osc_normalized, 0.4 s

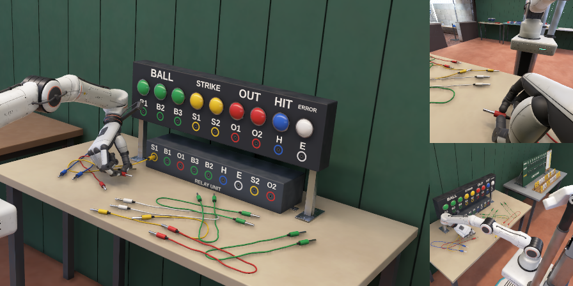R 672 12 28, 4 -52 -85, -100 -8 1, 0, tips 24 52 154, 26 79 156, 9 61 91, -14 58 82, -31 58 74. Base. Camera -639 -1308 755, 77 56 -30, 60 -80 7

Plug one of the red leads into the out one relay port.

[0.000, -0.001, 0.017, 0.000, 0.000, 0.000, 1.00, 0.000, 0.000, 0.000, 0.000, 0.000, 0.000, 0.000, 0.007, -0.007, -0.003, 0.007, -0.007, -0.002, 0.004, -0.007, 0.000, 0.000, 0.000]
